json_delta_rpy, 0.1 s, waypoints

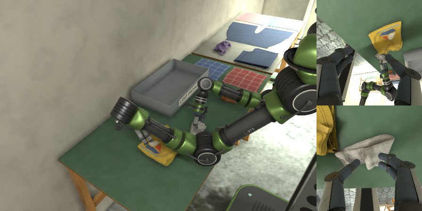R 504 24 64, 1 -6 -100, 16 -99 6, 42, tips 0 -30 146, 12 29 147, -12 29 147. L 563 404 266, -20 -31 -93, 83 -56 1, 75, tips 0 46 145, 12 -46 147, -12 -45 146. Base. Camera 53 947 1004, 49 -61 -62, -80 -59 -4

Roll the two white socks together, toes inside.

{"right": {"position": {"x": -2.2, "y": 2.2, "z": -20.6}, "rotation": {"roll": -3.1, "pitch": -0.2, "yaw": 3.9}, "thumb": {"thumb_x": 0.0, "thumb_y": -0.6, "thumb_z": -0.2}, "index": {"index_x": 0.0, "index_y": 1.1, "index_z": -0.4}, "middle": {"middle_x": 0.0, "middle_y": 0.4, "middle_z": 0.0}}, "left": {"position": {"x": 0.1, "y": 0.1, "z": -0.1}, "rotation": {"roll": -0.2, "pitch": 0.3, "yaw": 0.0}, "grip": 0.60, "thumb": {"thumb_x": 0.0, "thumb_y": 0.3, "thumb_z": -0.3}, "index": {"index_x": 0.0, "index_y": 0.3, "index_z": 0.2}, "middle": {"middle_x": 0.0, "middle_y": -0.3, "middle_z": -0.3}}, "base": {"forward": -0.2, "left": -0.1, "turn_left": 0.0}}
